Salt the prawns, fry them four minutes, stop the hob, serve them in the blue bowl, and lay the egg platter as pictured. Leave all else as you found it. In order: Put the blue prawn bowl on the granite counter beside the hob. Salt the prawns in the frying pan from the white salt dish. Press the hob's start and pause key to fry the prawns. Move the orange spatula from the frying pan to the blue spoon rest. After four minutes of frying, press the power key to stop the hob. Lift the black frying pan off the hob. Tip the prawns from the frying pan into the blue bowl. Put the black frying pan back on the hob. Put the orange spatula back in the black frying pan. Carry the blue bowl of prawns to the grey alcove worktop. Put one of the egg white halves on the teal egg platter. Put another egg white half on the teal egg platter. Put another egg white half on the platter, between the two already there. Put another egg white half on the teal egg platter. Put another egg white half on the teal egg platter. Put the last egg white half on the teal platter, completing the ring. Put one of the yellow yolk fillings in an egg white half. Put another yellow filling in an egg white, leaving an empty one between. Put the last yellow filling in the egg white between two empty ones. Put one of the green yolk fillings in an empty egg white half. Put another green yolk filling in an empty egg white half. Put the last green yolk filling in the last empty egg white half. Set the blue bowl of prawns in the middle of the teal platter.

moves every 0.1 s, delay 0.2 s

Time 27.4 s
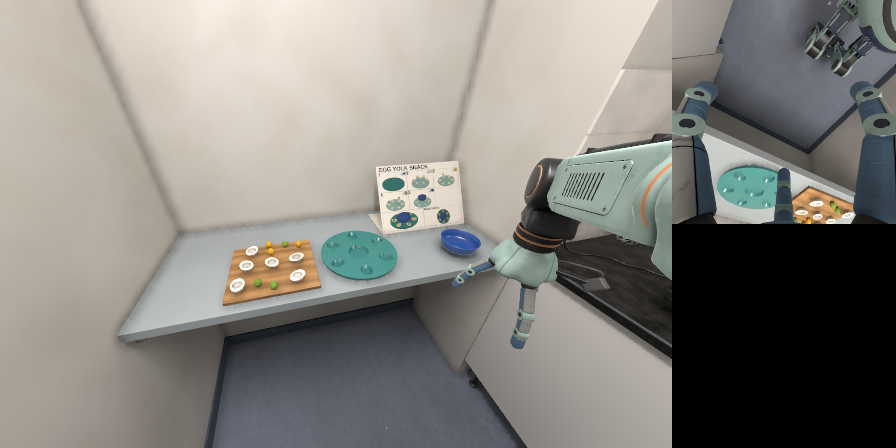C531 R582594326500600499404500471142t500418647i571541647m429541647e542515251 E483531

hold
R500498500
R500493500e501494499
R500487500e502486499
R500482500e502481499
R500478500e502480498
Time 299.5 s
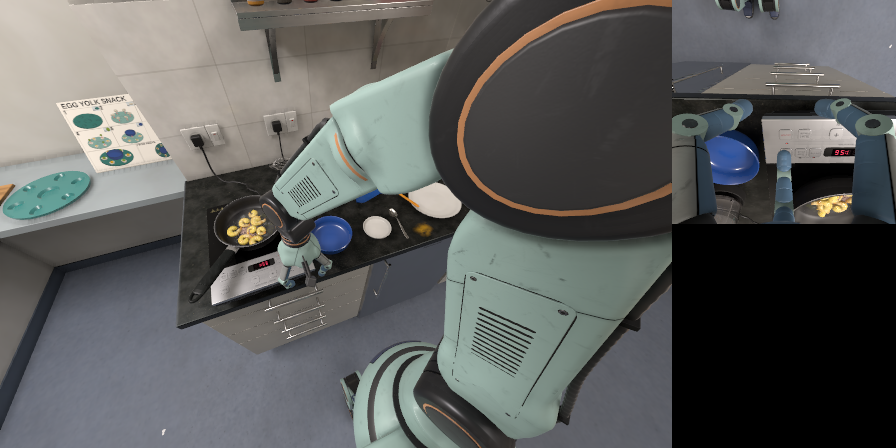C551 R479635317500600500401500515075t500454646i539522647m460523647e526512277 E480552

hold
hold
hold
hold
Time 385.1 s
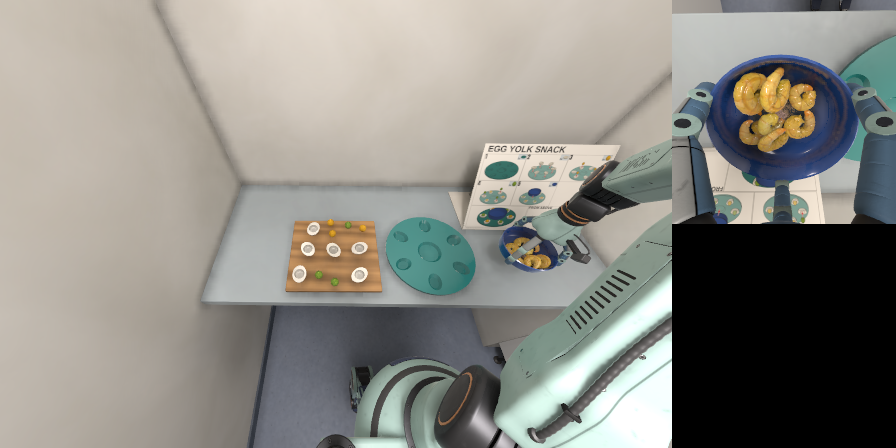C554 R637643328499600499415499553133t500420647i564533647m437533647e588526282 E500554

R503532500t499528505
R500523501500500499500t499528505
R499514500t499526506i485487503m524478502
R500508500t499512503i493494502m511490502
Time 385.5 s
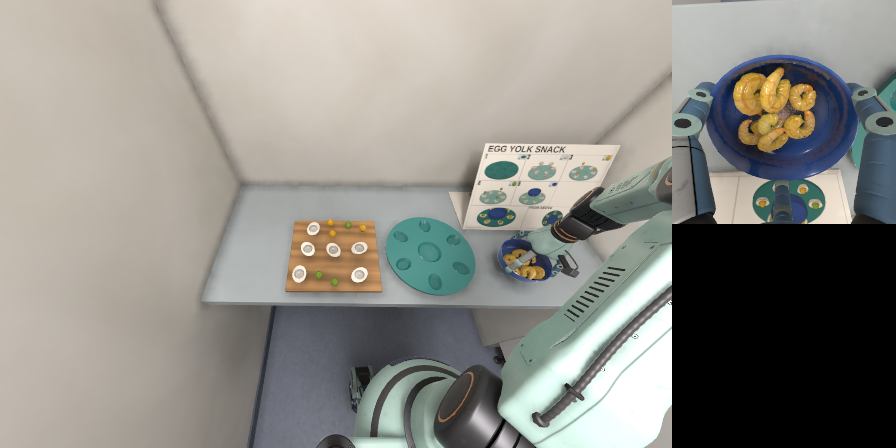C554 R643660327499600500417499555133t500420647i564533647m437533647e597535288 E500554

R500503500t500499500i500500501m500500501
Rt500497500i502501501m498500501
Rt500496500i503501501m497501501
Rt500489495i509506497m489507497
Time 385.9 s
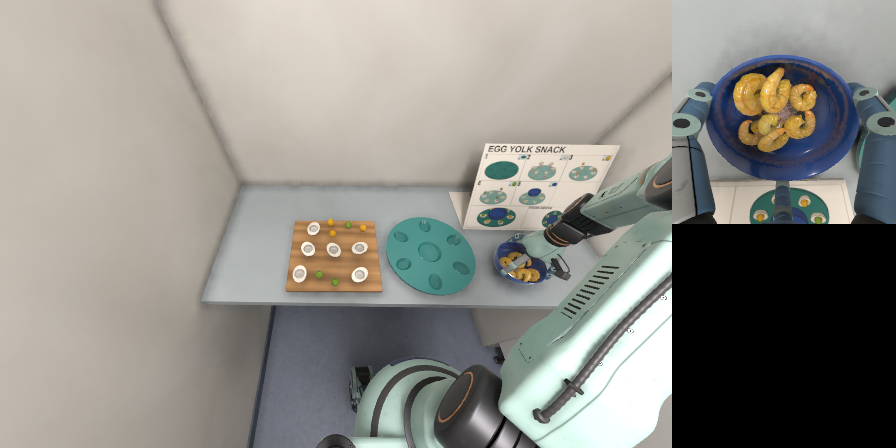C554 R643664328500600500417500555136t500419646i566534647m436534647e599537289 E500554

Rt500488493i511509494m486510494
Rt500491494i510509494
Rt500500499i504505497m496504497
Rt500505502i500501499m501501499
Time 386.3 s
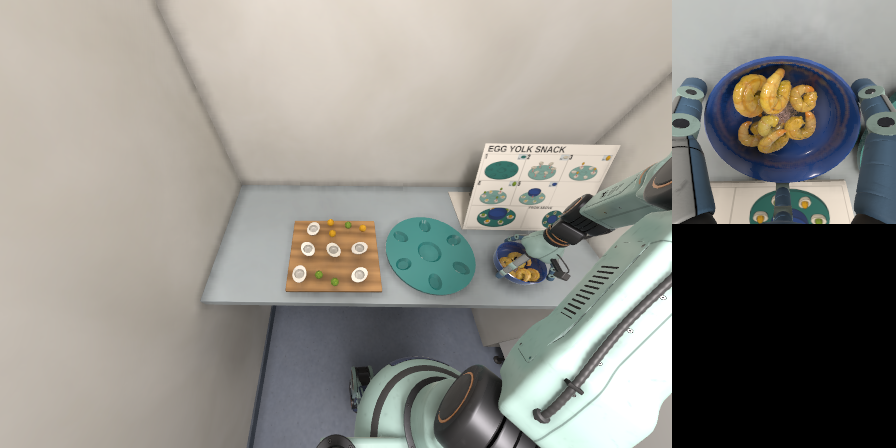C554 R643664327500600500417500555142t500408642i575541645m425541645e598537289 E500554

Rm502500500
Ri499500500
hold
hold
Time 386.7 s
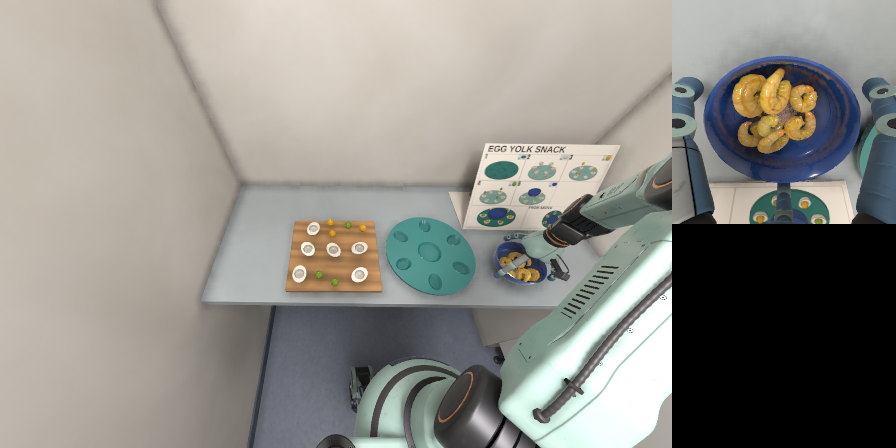C554 R643664327500600500417500555142t500408641i578545642m422545642e599537289 E500554

hold
R500482500
R497465500t500506503i496498503m504498503
R482465501t500512505i491495505m509495505
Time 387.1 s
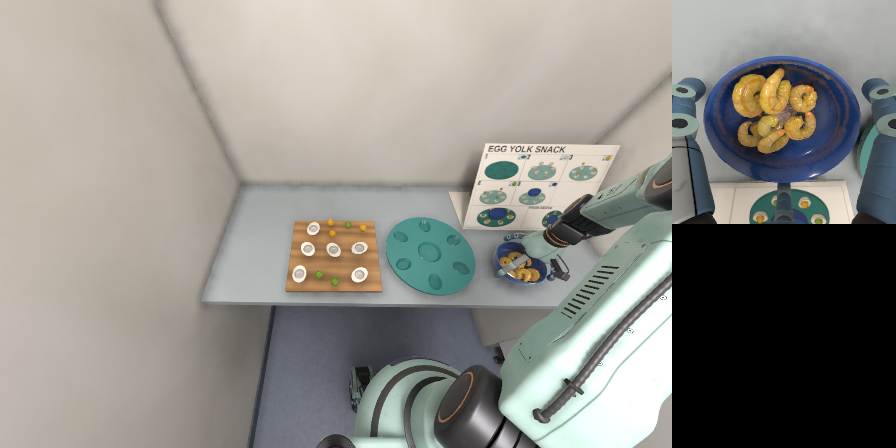C554 R643664327500600500417500555142t500410642i578545642m422545642e598537289 E500554

R466475503i491494504m509494504
R455486505500499500500t500507502i491495502m509495502
R449497505t500504501i488493501m512493501
R446502505500499501500t500503500i489493500m511494500
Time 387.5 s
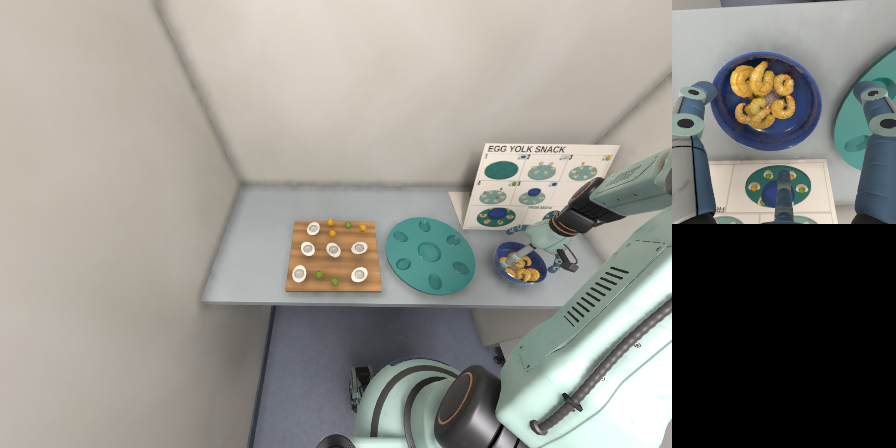C554 R638652328500600500417500555142t500418645i572542645m428542645e589528285 E500554

R446502504500499501500t500505500i489494500m510494500
R446501504500498501500t500509500i489494500m510494500
R446501505t500510500i489494500m511494500
R446502505t500509500i489494500m511494500
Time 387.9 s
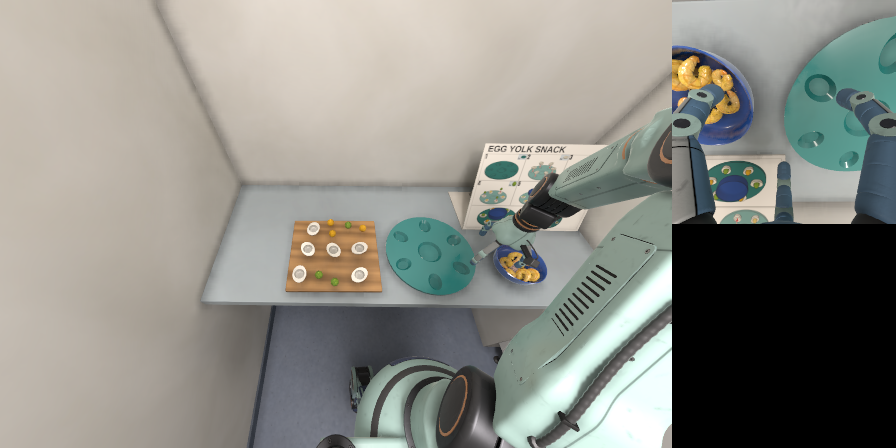C554 R612650330501600500416500554122t500425647i557533646m443533646e577522284 E500554

R446502505500499501500t500509500i489494500m511494500
R445502504t500509500i489494500m511494500
R446502504500499501500t500509500i491494500m510494500
R446502505500498501500t500510500i496497500m504497500
